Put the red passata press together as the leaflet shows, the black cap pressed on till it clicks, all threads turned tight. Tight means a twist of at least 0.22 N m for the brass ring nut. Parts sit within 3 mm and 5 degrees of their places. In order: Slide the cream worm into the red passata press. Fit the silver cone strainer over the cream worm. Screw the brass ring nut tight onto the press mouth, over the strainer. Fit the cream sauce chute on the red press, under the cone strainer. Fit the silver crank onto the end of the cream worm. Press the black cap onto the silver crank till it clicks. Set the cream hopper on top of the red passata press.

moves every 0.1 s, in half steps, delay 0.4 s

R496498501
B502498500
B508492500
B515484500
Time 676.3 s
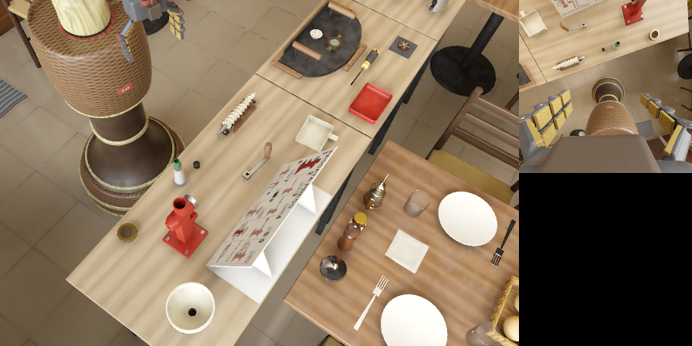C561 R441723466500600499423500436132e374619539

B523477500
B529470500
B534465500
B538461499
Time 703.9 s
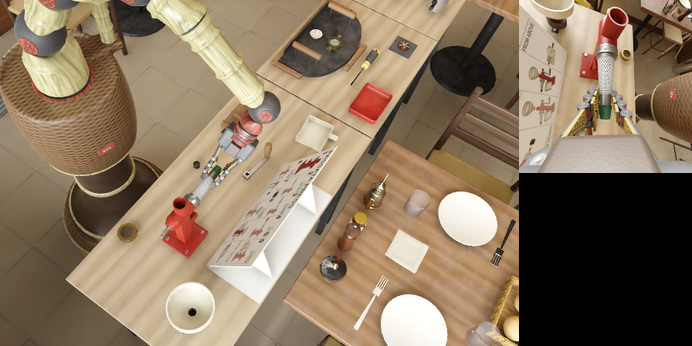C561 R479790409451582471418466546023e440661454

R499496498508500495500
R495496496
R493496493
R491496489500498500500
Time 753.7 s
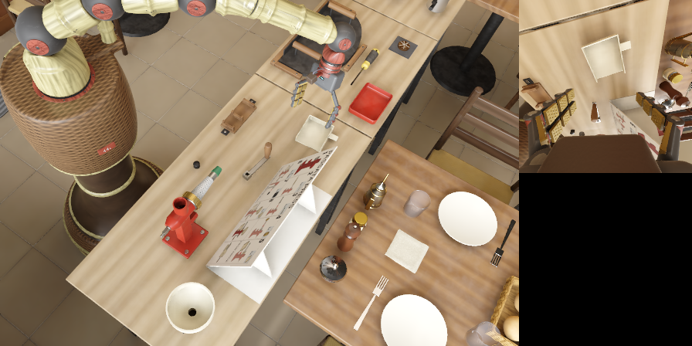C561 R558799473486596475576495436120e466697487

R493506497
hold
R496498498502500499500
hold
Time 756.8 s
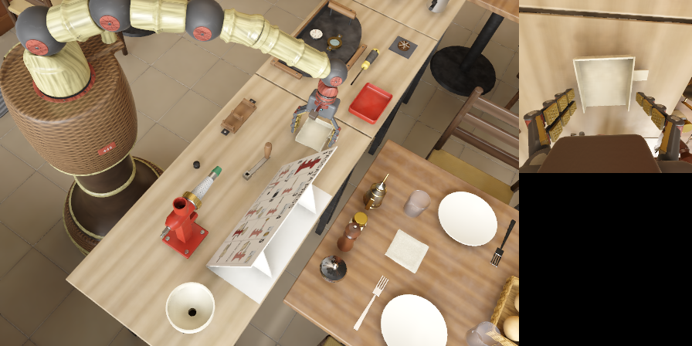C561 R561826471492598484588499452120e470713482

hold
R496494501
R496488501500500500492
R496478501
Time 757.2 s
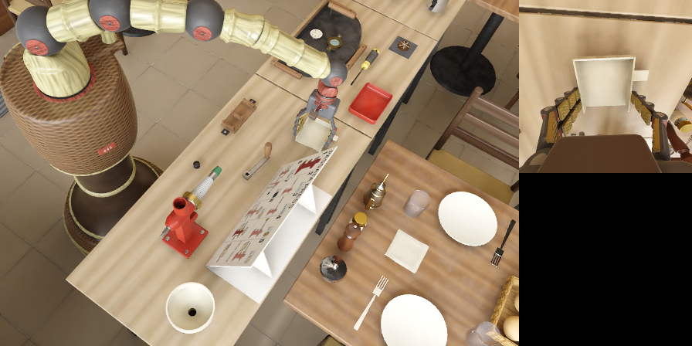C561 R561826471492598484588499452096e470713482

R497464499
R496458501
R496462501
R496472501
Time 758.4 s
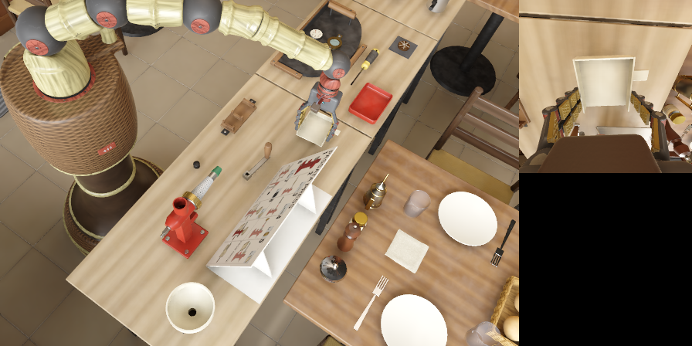C561 R561818471492598484588500452095e469707482

R410448468502542492500
R399450466503548491500
R394458462502554489500
R388462461501560490500
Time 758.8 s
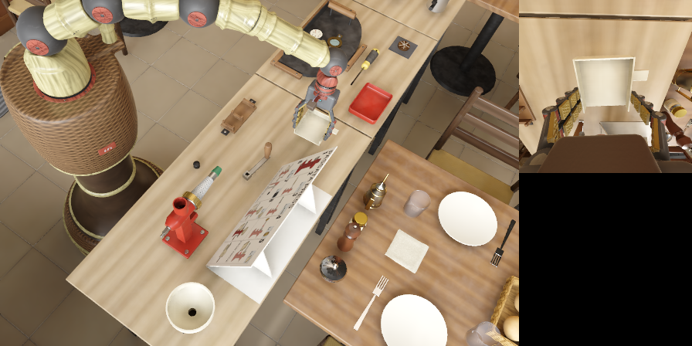C561 R556814470493598484585497447095e466698482

R384470458503566491500
R382478455503566491500
R383490452503566491500
R385496448503566491500
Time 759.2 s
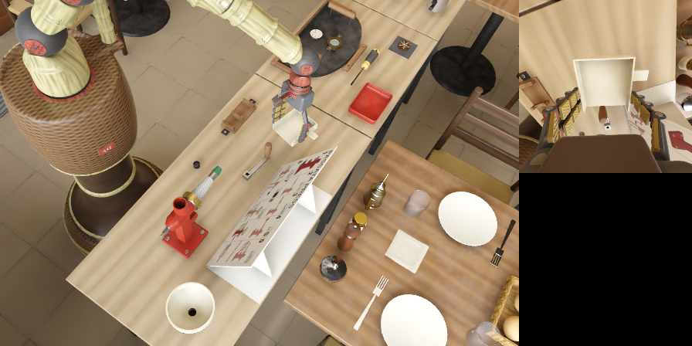C561 R536804463497599487560492421095e451674477

R387504445506564491500
R386508443507562493500
R390512441506560494500
R393514439506554494500
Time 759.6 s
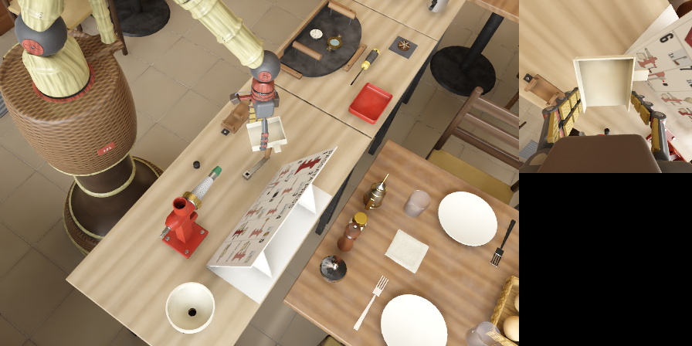C561 R511800453501600491514491401095e434659471

R402516430504542495500
R415516424502530496500
R444516422500516500500
R476514423
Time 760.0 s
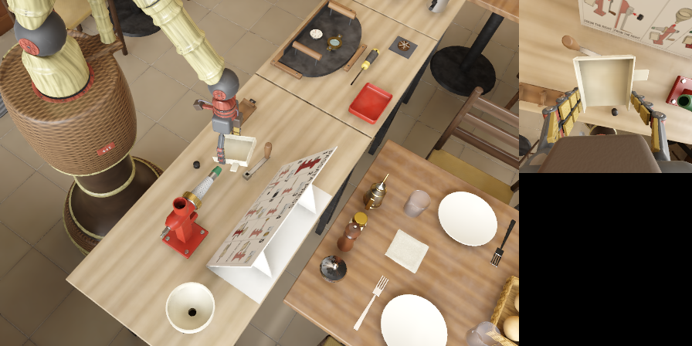C561 R486802440505600495467497406095e420652464

R498508439
R504504462
R503498479
R498498489
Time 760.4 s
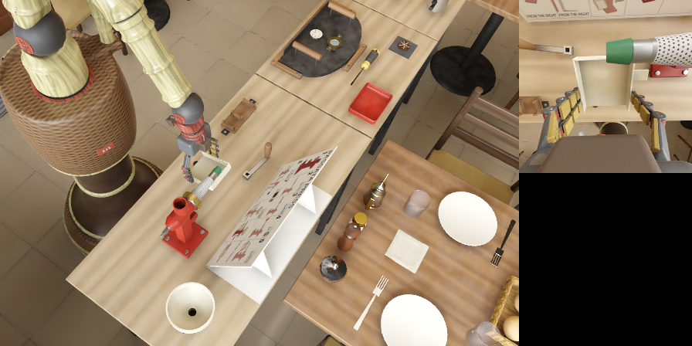C561 R469807425507600497445501417095e412651455

R498496494
hold
R501496497
hold
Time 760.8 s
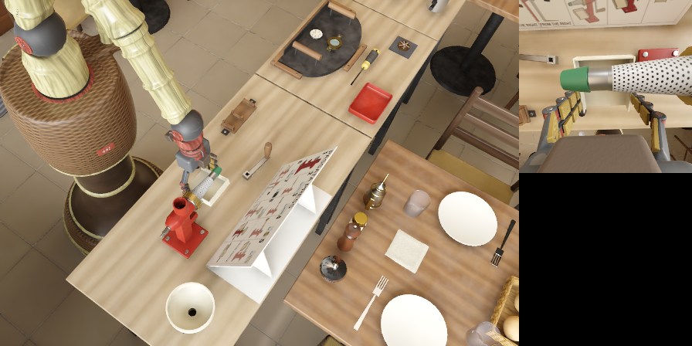C561 R469809415506600496445500417095e414654450

hold
hold
hold
hold
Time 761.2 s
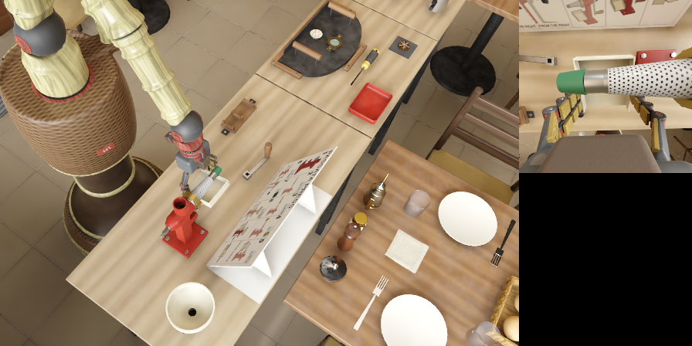C561 R469809414506600496445500417095e414654449

R498498501
hold
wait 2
R497498499
R497498495
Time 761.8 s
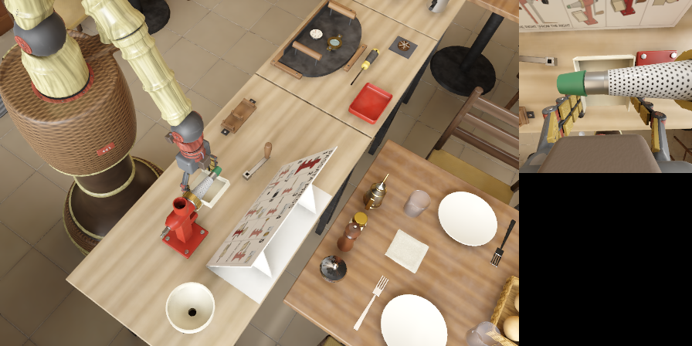C561 R469809414506600496445500416095e414654449

R495498492
R492498491
R490498492
R490496492
R492496491
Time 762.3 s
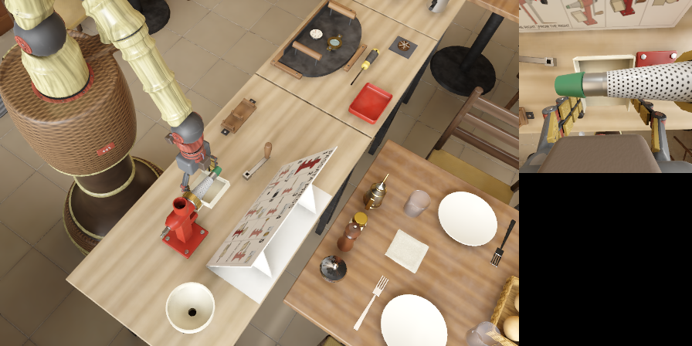C561 R469809413506600496445500416095e414654449

R492496491
R492496491
R492496491
R492496491
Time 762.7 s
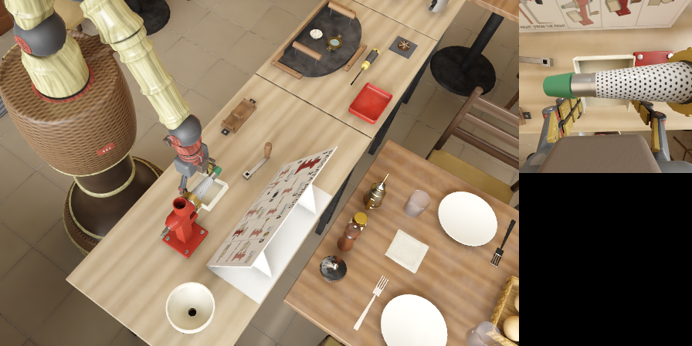C561 R468809411506600496445500416095e414654448

R492496491
R492496491
R492496491
R492496491
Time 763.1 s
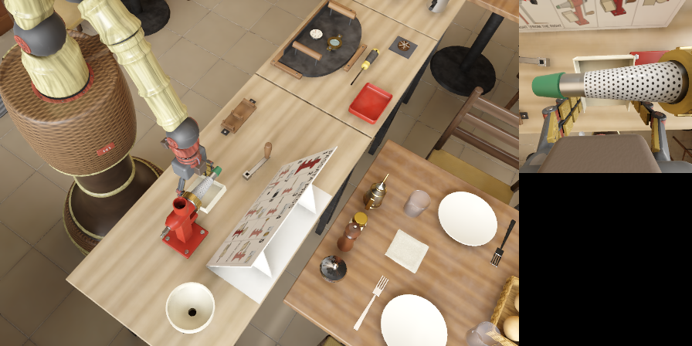C561 R466809409506600496445500417095e413654447

R492496491
R492496491
R492496491
R493496493
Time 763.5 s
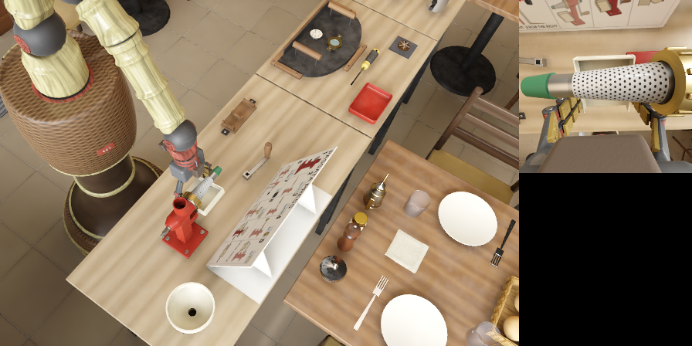C561 R465809407506600496445500417095e412654446

hold
Re513500487
hold
hold
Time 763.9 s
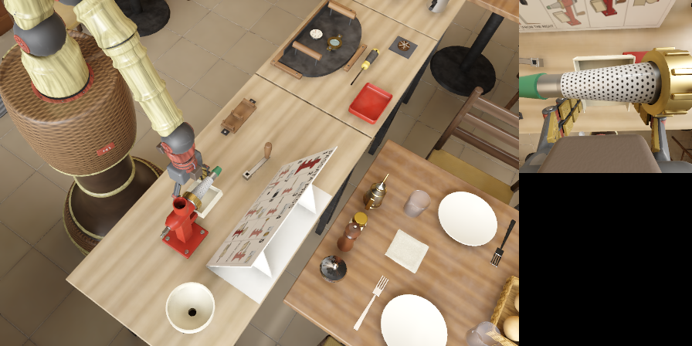C561 R464809405506600496445500417095e412654445

hold
R497496499
hold
hold
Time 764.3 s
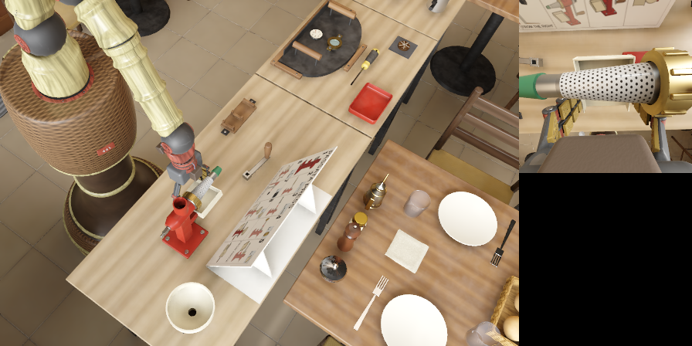C561 R464809405506600496445500416095e412654444

hold
R497496499500500500519
hold
hold
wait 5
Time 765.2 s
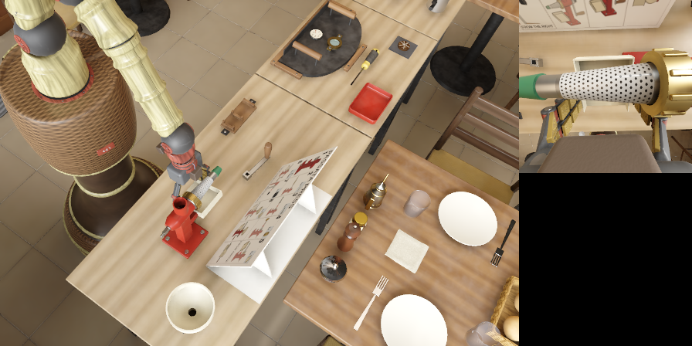C561 R464809405506600496445500416100e412654444

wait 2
R496482501
R496464501
R494442502
R492430510502500499460
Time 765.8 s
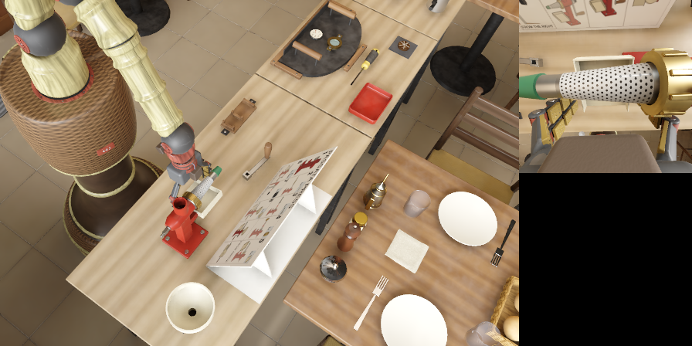C561 R464809405506600496445500416114e412654444

R499434527500500500460
R506452549502506499460
R527474563508538497500
R548490566516570495460
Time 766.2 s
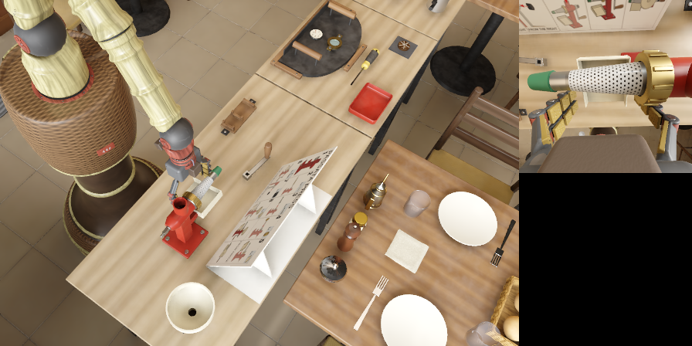C561 R463803406506600496445500416114e409650447

R563502552521590496460
R569510536524598496460
R570514523527600497460
R569516515528600499467
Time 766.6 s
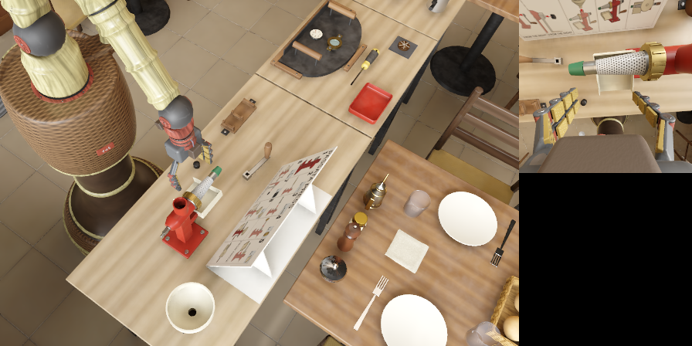C561 R466792415507600497435502424105e404643454

R571518511527600501500
R571524511527596504500
R568534513525582505500
R556542513519564504500
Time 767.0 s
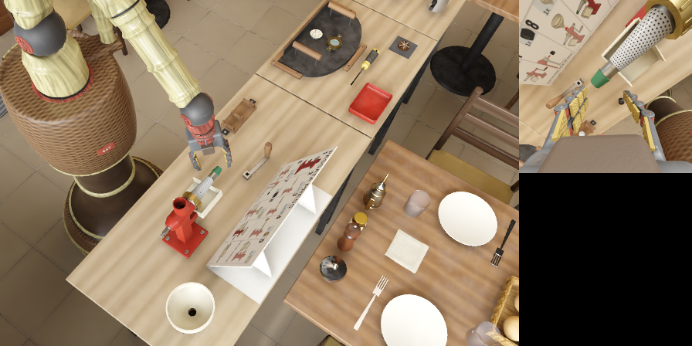C561 R481794424511599507402512485069e413647453

R534538509511536502500
R512528504
R499516503501504497500
R497508502
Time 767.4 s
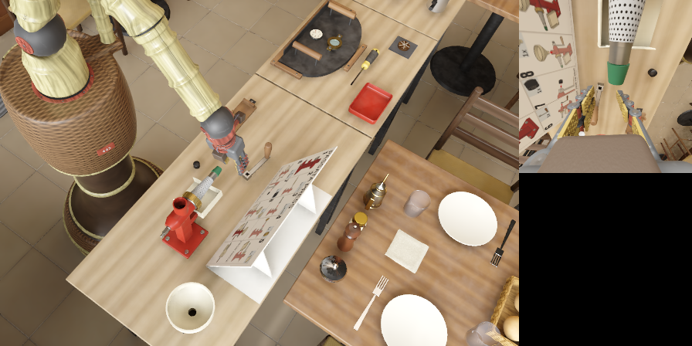C561 R496800426515597517415504553046e423655449

hold
hold
hold
hold
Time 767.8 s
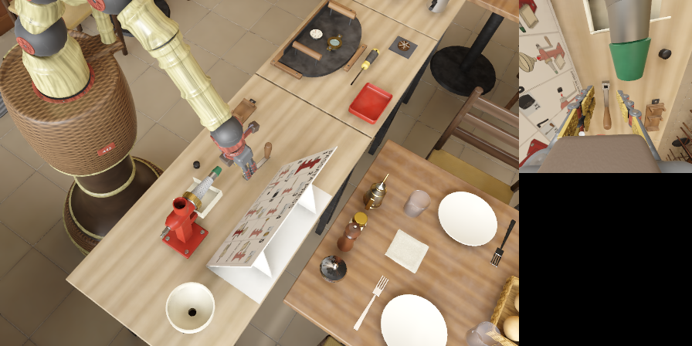C561 R501807428517597519425500566046e429660447

R499506503
R502518506
R504538509
R508552512
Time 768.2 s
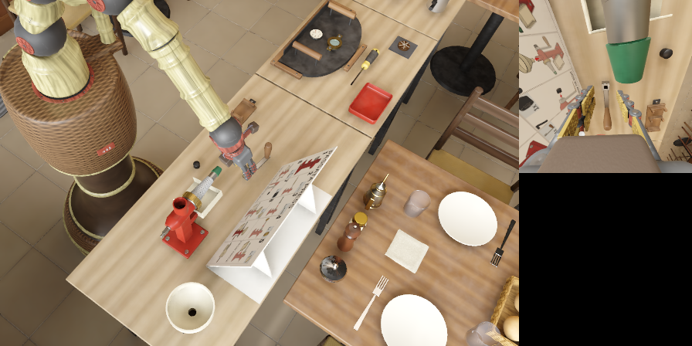C561 R501808428518597519425501566046e429661447

R507554514
R507544510
R501530509
R499520506
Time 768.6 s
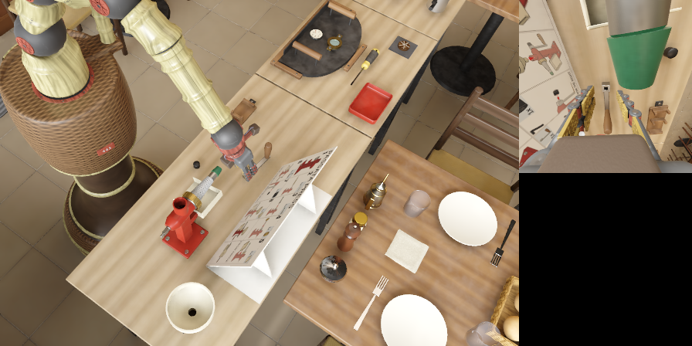C561 R502813429518597519425501566046e431664446

hold
R498500501
hold
R496496501500500500463
